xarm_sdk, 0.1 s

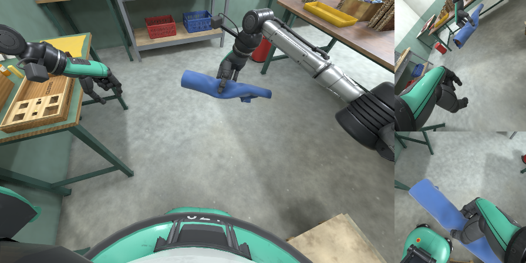R 551 -48 154, -52 23 -82, 85 13 -51, 23, tips 19 19 125, 21 61 127, 4 53 126, -12 53 121, -28 51 110. L 444 303 194, -1 0 -100, -70 72 0, 20, tips 15 -22 124, 16 -72 125, 6 -43 74, -10 -41 66, -21 -39 60. Base. Head 4 52. Camera 110 4 526, 55 4 -83, 6 -100 -1
right.set_servo_cartesian([550.5, -48.1, 154.1, -148.3, -15.3, 89.1])
right.set_gripper_position(200)
right.move_thumb(18.7, 19.2, 124.8)
right.move_index(20.9, 61.0, 126.6)
right.move_middle(3.9, 52.8, 125.9)
right.move_ring(-12.5, 52.5, 120.8)
right.move_little(-27.7, 51.4, 109.5)
left.set_servo_cartesian([443.6, 303.3, 193.8, 179.8, -0.5, -135.9])
left.set_gripper_position(181)
left.move_thumb(14.6, -22.1, 123.8)
left.move_index(15.6, -71.7, 125.2)
left.move_middle(6.0, -43.5, 74.1)
left.move_ring(-9.9, -40.6, 66.0)
left.move_little(-21.4, -39.1, 59.7)
base.move(0.0, 0.0, 0.0)
head.move(3.6, 51.8)

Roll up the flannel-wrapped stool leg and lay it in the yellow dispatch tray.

right.set_servo_cartesian([550.9, -47.8, 154.4, -148.3, -15.3, 89.1])
right.set_gripper_position(71)
right.move_thumb(16.5, 40.8, 120.0)
right.move_index(20.3, 46.4, 121.8)
right.move_middle(4.1, 47.3, 123.4)
right.move_ring(-12.4, 51.9, 120.5)
right.move_little(-27.4, 49.5, 108.8)
left.set_servo_cartesian([444.0, 303.7, 193.4, 179.8, -0.5, -135.9])
left.set_gripper_position(180)
left.move_thumb(14.6, -22.2, 123.9)
left.move_index(15.2, -71.2, 125.1)
left.move_middle(5.9, -43.6, 74.1)
left.move_ring(-9.9, -40.7, 66.2)
left.move_little(-20.7, -39.4, 58.9)
base.move(15.7, 1.9, -0.5)
